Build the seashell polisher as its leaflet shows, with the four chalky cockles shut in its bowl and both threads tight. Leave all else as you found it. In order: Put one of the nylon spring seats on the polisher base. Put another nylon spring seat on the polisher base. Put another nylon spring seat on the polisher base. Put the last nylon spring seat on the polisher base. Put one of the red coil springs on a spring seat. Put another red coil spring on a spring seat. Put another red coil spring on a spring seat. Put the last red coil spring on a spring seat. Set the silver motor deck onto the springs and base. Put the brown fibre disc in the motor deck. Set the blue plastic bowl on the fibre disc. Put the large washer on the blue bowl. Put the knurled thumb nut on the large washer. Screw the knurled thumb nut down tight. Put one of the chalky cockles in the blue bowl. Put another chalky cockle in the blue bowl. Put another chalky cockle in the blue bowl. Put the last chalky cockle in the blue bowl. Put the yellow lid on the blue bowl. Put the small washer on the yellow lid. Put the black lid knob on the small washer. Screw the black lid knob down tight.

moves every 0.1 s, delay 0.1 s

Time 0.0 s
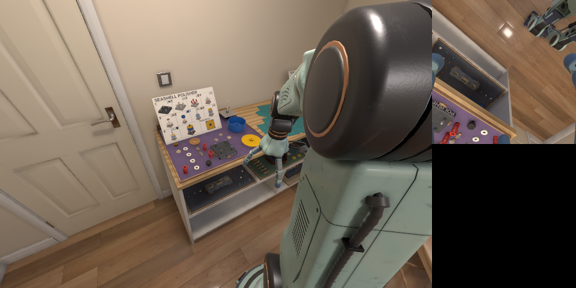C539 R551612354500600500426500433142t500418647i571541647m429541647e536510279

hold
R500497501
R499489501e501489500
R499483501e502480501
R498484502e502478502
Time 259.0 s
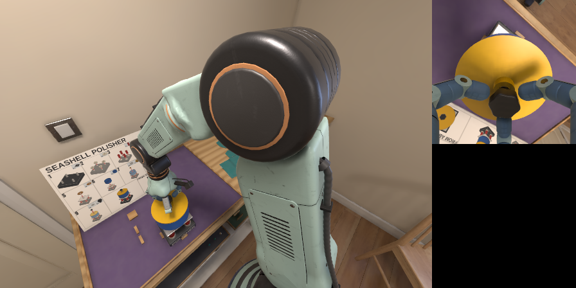C539 R460629327499600499437499422036t500474633i522513633m478513633e516514287

R500500500500444501500
R500500500500445500500
R500500500500445500500
R500500500500448501500
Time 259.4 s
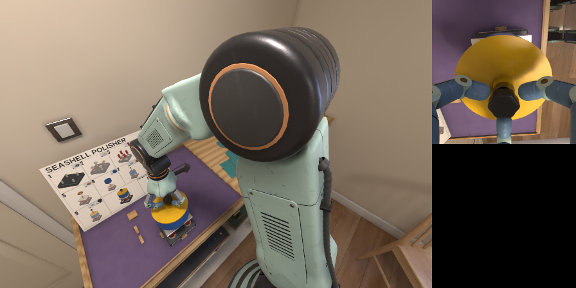C539 R460629327500600499525499403036t500474633i522513633m478513633e516514287

R500500500500467501500
hold
hold
hold
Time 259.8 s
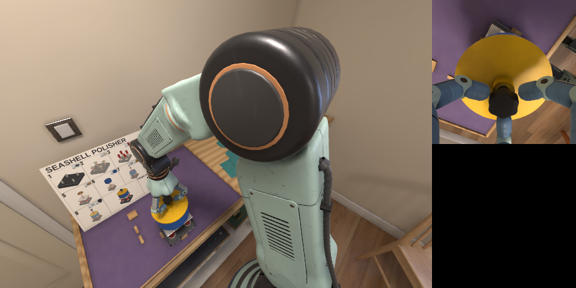C539 R460629327500600499569500427036t500474633i522513633m478513633e516514287

R500500500500501500500t500505500i495497500m505497500
R500500500500502500500
R500500500500502500500t500505500
R500500500500502500500t500499500i495497500m500500499
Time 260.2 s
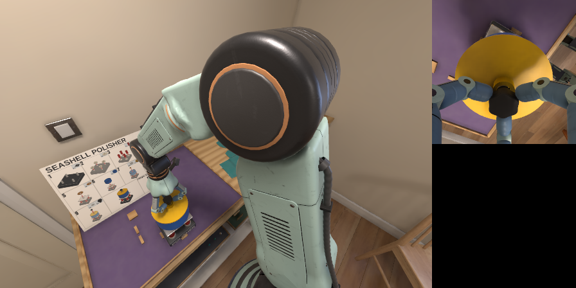C539 R460629327500600499567500426028t500478633i519511633m480511633e516514287

R500500500500503500500t500504497i493496495m508495495
R500500500500506500500t500509494i486492490m515491490
R500500500500520500500t500510494m515491490
R500500501500536499500
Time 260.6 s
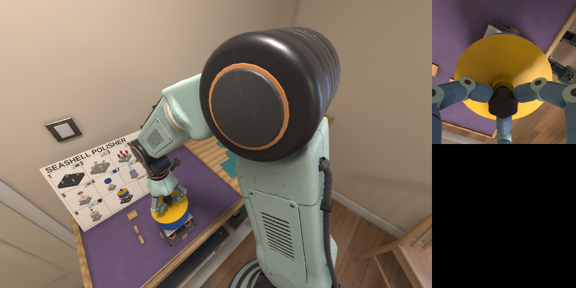C539 R460629327499600499560500420025t500478632i518509632m482511632e516514287

R500500501500545499500m513492491
R500499500500545500500t500510494i485493490m515490490
R500499500500546500500t500511493i483492488m516489488
R500499501500546499500t500513492i481491486m518488486
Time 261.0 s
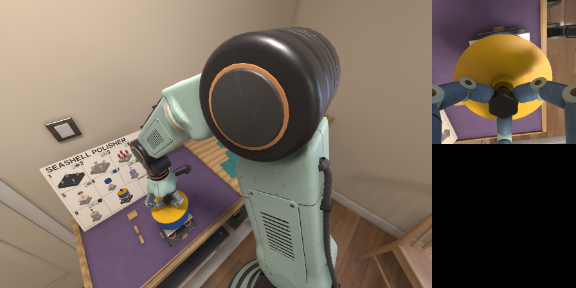C539 R460630327499600499500499400025t500479632i518509632m482511632e517514287

R500499501500546499500
R500499501500545500500
R501499500500545500500
R501499500500546499500
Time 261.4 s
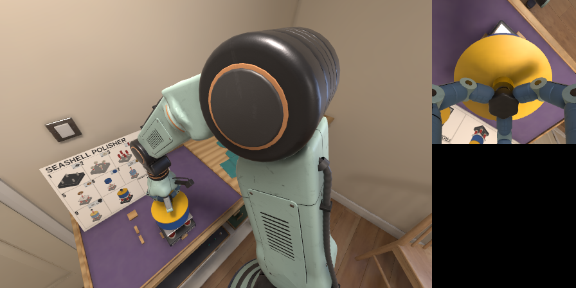C539 R460630327499600499443499418025t500479632i517509632m482511632e516514287

R500499501500545499500
R500499501500546500500
R500499500500546500500
R501499500500545499500
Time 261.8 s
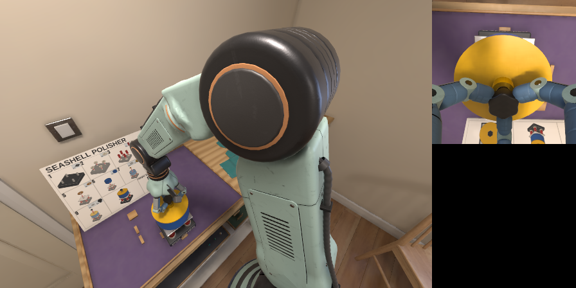C539 R460630327499600500402499482025t500479632i517509632m482511632e517514287

R501499501500545499500
R501499501500545500500
R501499500500545500500
R500499500500545500500
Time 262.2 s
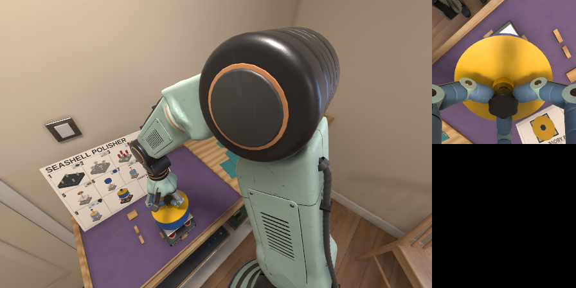C539 R460630327500600500412500548025t500479632i518509632m482511632e516514287

R500499500500545500500
R501499500500546500500
R501499500500545500500i481492486m517487487
R501499500500545500500
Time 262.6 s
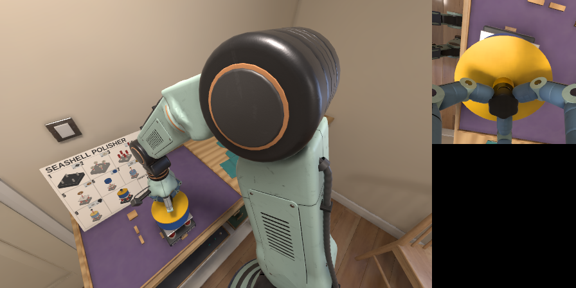C539 R460630327500600500463500593025t500479632i518509632m483511632e517514287

R501499500500545500500
R501499500499545500500
R501499500499545500500
R500499500500546499500
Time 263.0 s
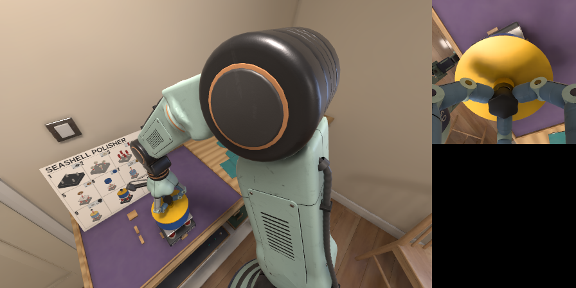C539 R460630327499600499530501595024t500479632i518509632m483511632e517514287

R500499500500546499500
R501499500500545500500
R501499500500546500500
R500499500500544499500i479495486m514485488
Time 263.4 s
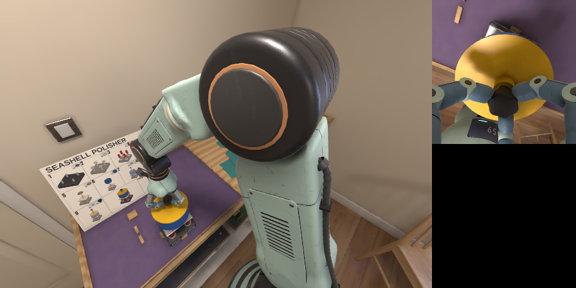C539 R460630327499600499584501555024t500479632i519507632m484512632e516514287

R500499500500533499500
R500500500500484501500
Ri477498485m511482487
hold
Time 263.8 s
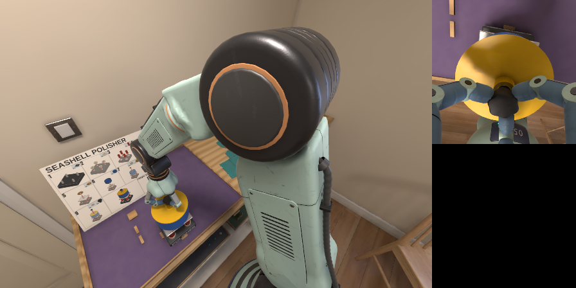C539 R460630327499600499592501539024t500479632i519507632m485512632e517514287

Ri480494486
hold
R501499500500505500500
R501499499500512499500
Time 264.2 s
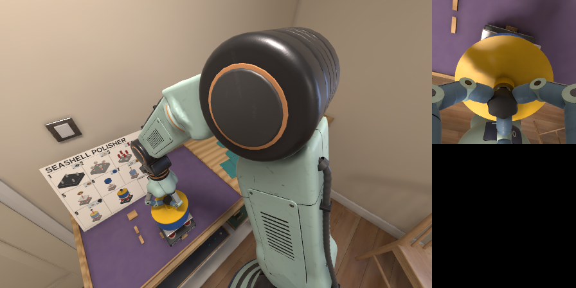C539 R460630327499600499589501546024t500479632i517509631m482511632e516514287

R501499499500516499500
R501499500500518500500
R501499500500516500500i479497487m514482487
R500499500501512500500
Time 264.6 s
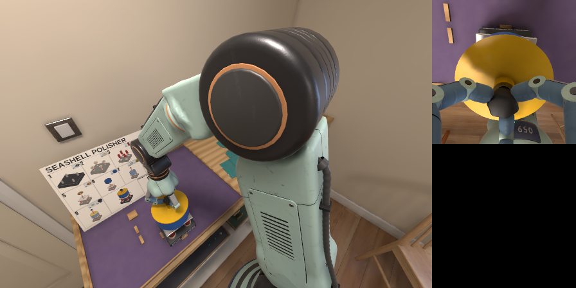C539 R460630327499600499597501525024t500479632i519506631m485513632e516514287

R500499500501508500500
R501500500499496500500i478499487m512480487
R501500500499494500500
hold
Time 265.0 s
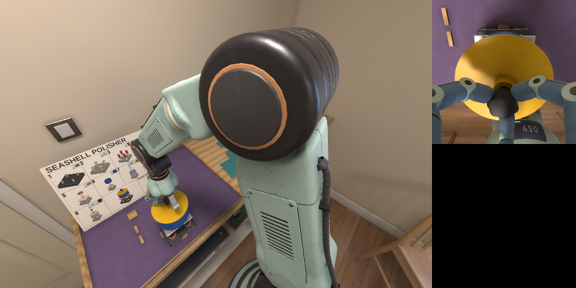C539 R460630327499600498597501523024t500479632i518507631m484512632e516514288

Ri478499487m512480486
hold
Rt500507496i489497494m508490493
Rt500501500i499500500m501500500
R500499500t500498500i501501500m498501500
Rt500496500i502503500m496502500
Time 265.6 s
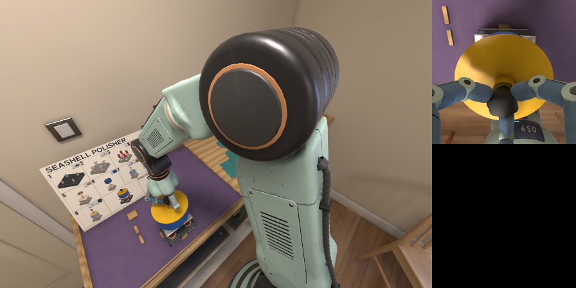C539 R460630327500600498597501523025t500478632i519506632m484512632e516514288

Rt500491500i508508500m489504500
Rt500486506i515513507m483507507
Ri512510508m487505508
Rt500494505i507506506m492502506
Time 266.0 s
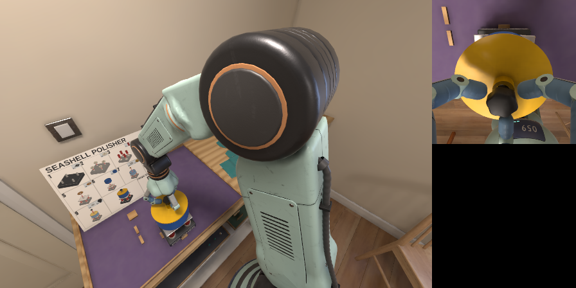C539 R460629327500600498597501523045t500469634i527513634m475517634e516514288

hold
Rt500499502i499500500
Rt500500501i499500500
Rt500501500
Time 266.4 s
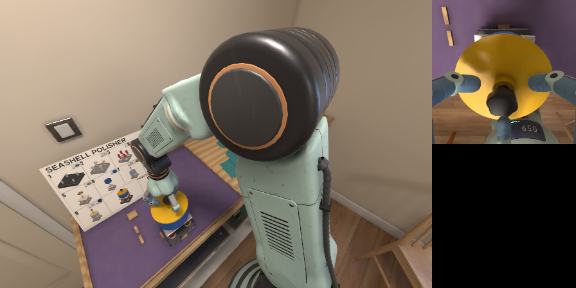C539 R460629327500600498597501522060t500463639i534519639m467519640e516514288

Rt500501499
R500499500t500499500
R500495500
R500488500
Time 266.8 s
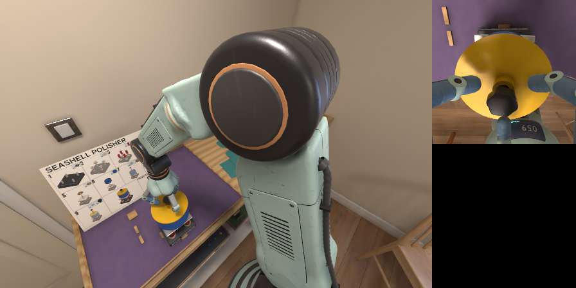C539 R460629327500600498597501522060t500463639i533519639m467519640e516514287

R502476498
R505462495
R508452492501500500500
R510448491501500499500
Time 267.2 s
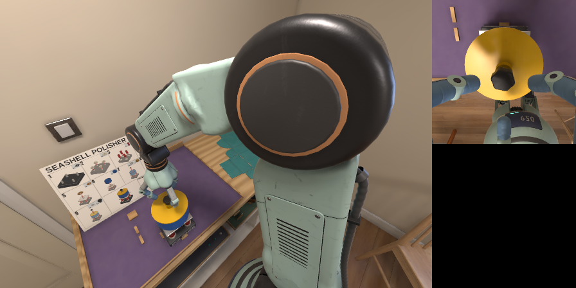C539 R462616325499600499597501522060t500462640i533519639m467519640e522512283

R509457491501500499500
R507473494
R504486496
R501495499
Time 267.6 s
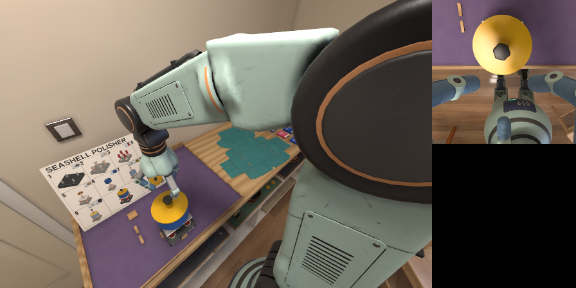C539 R466600322500600501597500522060t500462640i533519639m467519640e532509275

hold
hold
hold
hold
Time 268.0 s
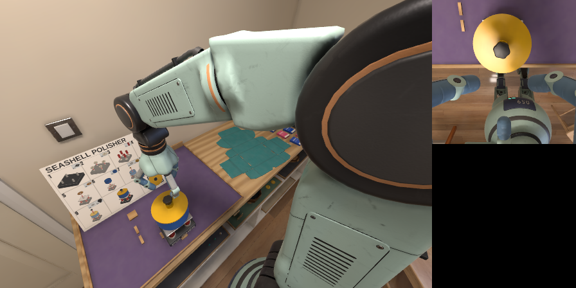C539 R466599322500600500597500522060t500462640i533519639m467519640e533509275

hold
hold
hold
hold
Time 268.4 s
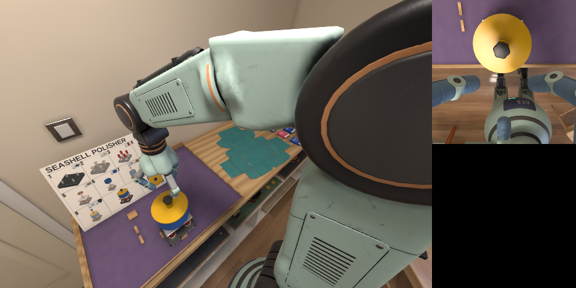C539 R466599322500600500597500522060t500462640i533519639m467519640e533509275

hold
hold
hold
hold
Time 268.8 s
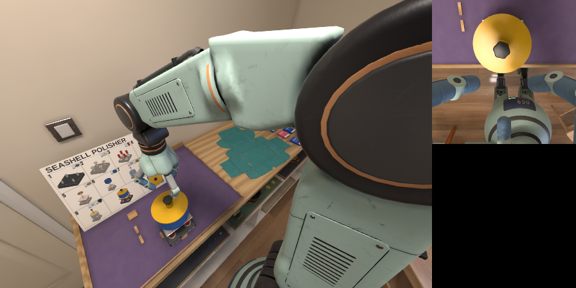C539 R466599322500600500597500522060t500462640i533519639m467519640e533509275

done
